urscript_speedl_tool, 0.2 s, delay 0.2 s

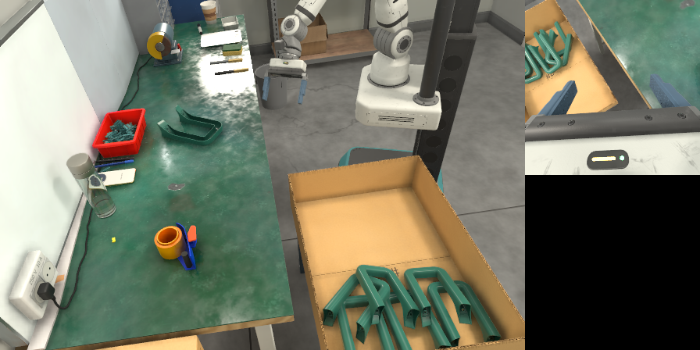R -5 654 1080, -24 74 -63, -93 1 37, 110. Camera 1143, -7 67 74, 99 11 0

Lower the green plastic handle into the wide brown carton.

speedl(in_tool([-0.051, 0.237, 0.041, -0.04, 0.00, 0.09]), a=5)
rq_move(99)
